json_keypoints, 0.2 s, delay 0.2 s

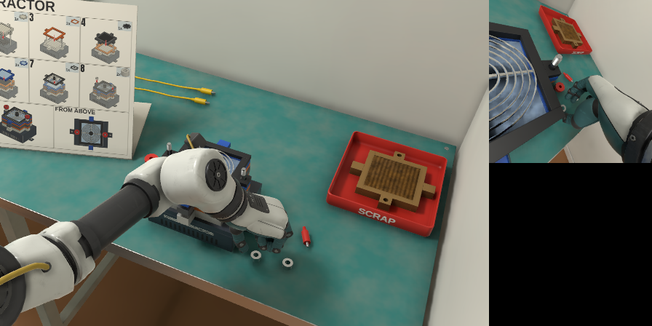R 393 -578 41, 0 0 -100, 62 -78 0, 28, tips 15 25 125, 24 68 125, 6 68 125, -10 40 66, -22 39 60. Base. Camera -126 -735 733, 68 25 -69, 39 -92 6
{"arm": {"points": [393.1, -578.2, 161.2, 378.3, -559.3, 41.3, 408.1, -596.5, 41.2], "thumb": [15.2, 25.4, 124.5], "index": [23.8, 67.7, 125.0], "middle": [5.9, 68.4, 125.3], "ring": [-10.0, 40.2, 66.2], "little": [-21.5, 38.8, 59.7]}, "base": [0.0, 0.0, 0.000]}

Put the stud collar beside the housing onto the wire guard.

{"arm": {"points": [393.6, -577.3, 137.5, 381.5, -561.8, 17.6, 406.0, -592.4, 17.5], "thumb": [15.2, 30.3, 124.5], "index": [23.8, 63.7, 125.0], "middle": [5.9, 63.4, 125.3], "ring": [-10.0, 40.3, 65.8], "little": [-21.3, 38.7, 59.7]}}
